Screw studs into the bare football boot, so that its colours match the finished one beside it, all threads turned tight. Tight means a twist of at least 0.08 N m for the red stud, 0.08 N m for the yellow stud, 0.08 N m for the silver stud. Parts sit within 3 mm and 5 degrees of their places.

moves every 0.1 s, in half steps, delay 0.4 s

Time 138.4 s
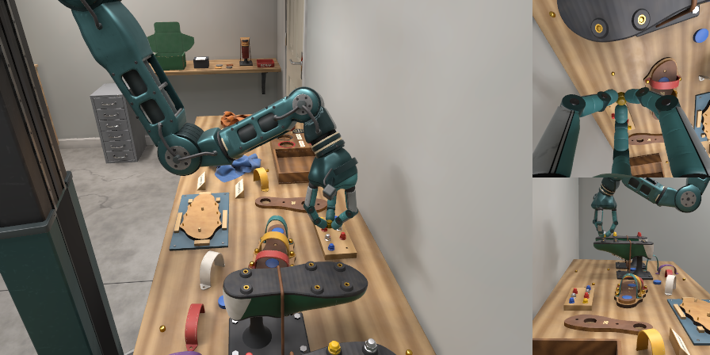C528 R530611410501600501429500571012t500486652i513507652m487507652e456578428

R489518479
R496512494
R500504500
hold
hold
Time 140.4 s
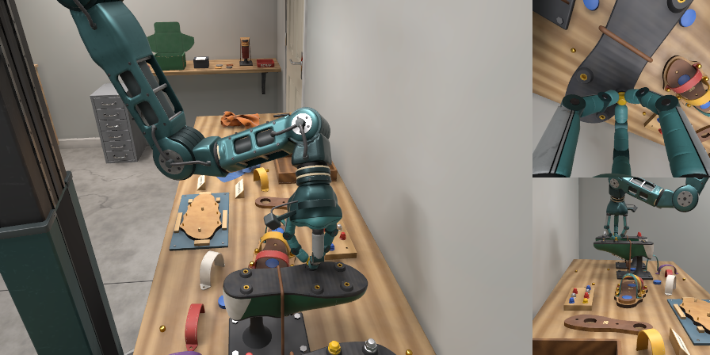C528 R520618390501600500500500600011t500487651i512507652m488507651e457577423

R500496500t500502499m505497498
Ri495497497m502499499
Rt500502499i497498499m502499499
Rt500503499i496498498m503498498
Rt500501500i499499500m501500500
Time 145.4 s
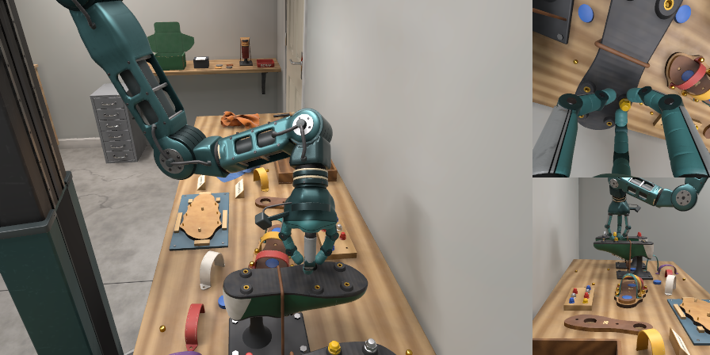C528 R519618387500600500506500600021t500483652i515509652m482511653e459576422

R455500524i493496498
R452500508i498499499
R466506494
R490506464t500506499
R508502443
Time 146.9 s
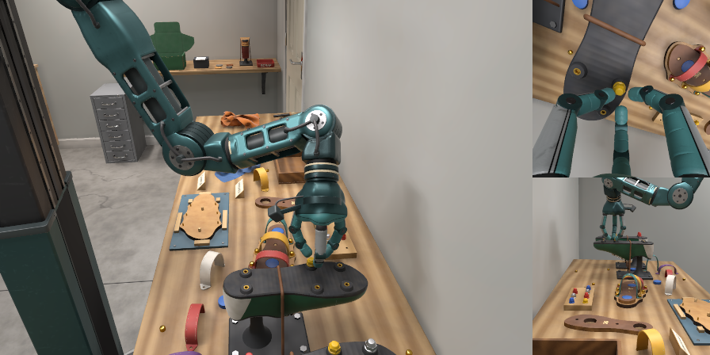C528 R521617393501600499506501600023t500477653i516509652m485509652e458577424

R512500455m502499499
Rt500499500m507496497
Rm506497497
Rm502499499
hold
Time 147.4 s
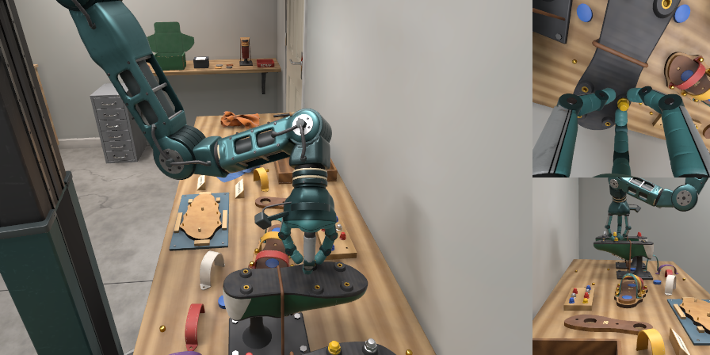C528 R518618386500600500506500600022t500483652i516509652m480512655e458577422

Rm499500500
R503500503
hold
Rm499501501
R499500502
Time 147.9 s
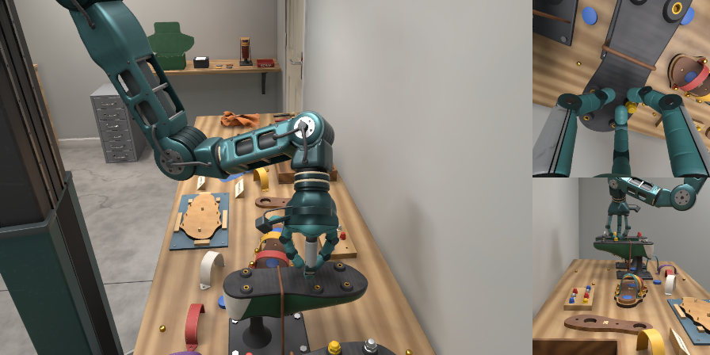C528 R518618385500600500506500600019t500481652i516509652m485509652e458577421

hold
hold
R514500514
R529500525
R538500531m500500499
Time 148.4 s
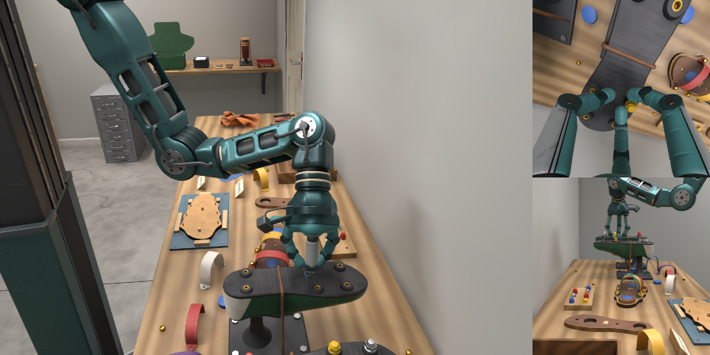C528 R518618386500600500506500600020t500481652i516509652m484509653e458577422

R535500532i498499500
R494500528i495497499
R450500520
R450500507m500500501
R463506495t500505499
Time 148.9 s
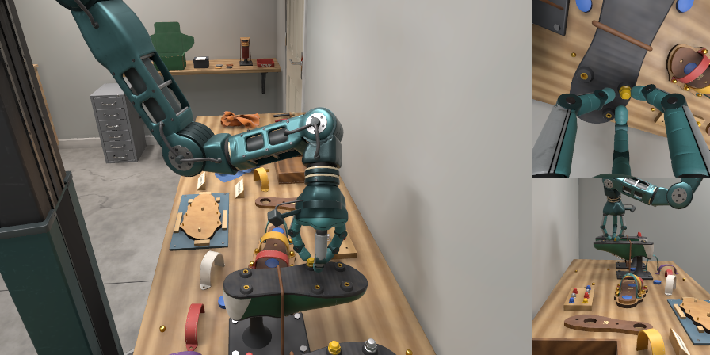C528 R523618391500600500506500600023t500481652i520512654m484509652e462575423

R489506466t500507498
R510502444t500505499
R526500469t500501500m502499499
R533502508m506496497
R537500528t500499500
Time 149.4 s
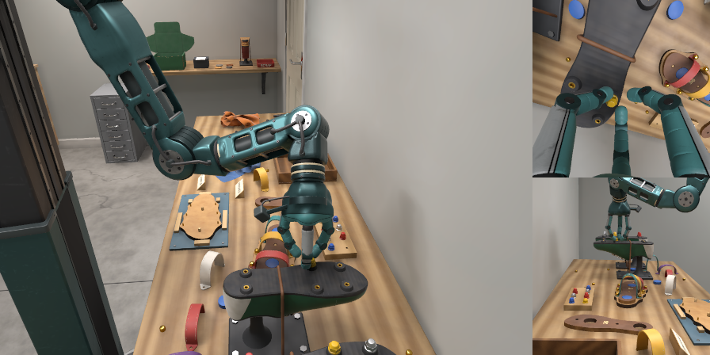C528 R517618392500600500506500600021t500480653i516509653m484509653e456578425

R534498534
R495498530i494497497
R453500523m500500501
R452502508i499499500
R463508495
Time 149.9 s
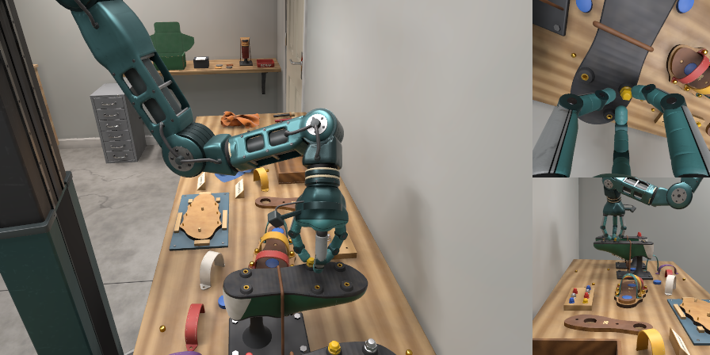C528 R524618392500600500506500600022t500482652i519511654m484509652e463575423

R484508467t500506499
R505504444t500504499
R526500469t500501500m502499499
R536502507t500499500m507496497
R539500527
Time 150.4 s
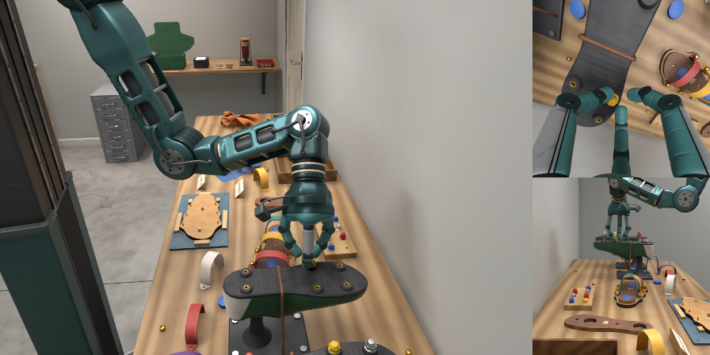C528 R517618391500600500506500600021t500481653i516509653m483510654e456578424

R535498532m501499499
R493498530i494496497
R452500525i495497497m499500500
R452502510i499499499
R463508495
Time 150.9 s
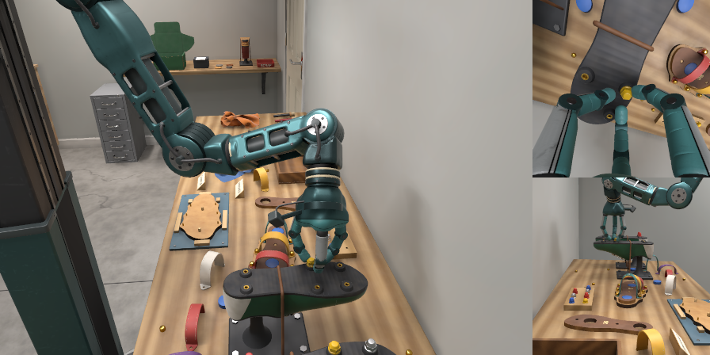C528 R524618391500600500506500600022t500482653i520511654m485509652e463575423

R487508465t500506498
R510502444t500505498
R526500469t500501500
R533502508m507496498
R538500529
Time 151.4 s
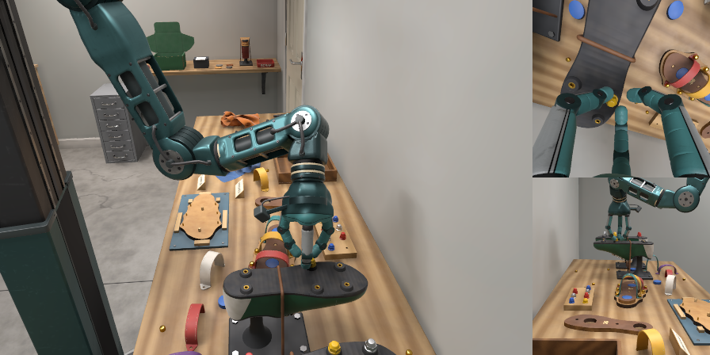C528 R517618392500600500506500600020t500480653i515509652m484509652e456578425

R535496532m501499500
R495496530
R451500523
R450502507
R462508495
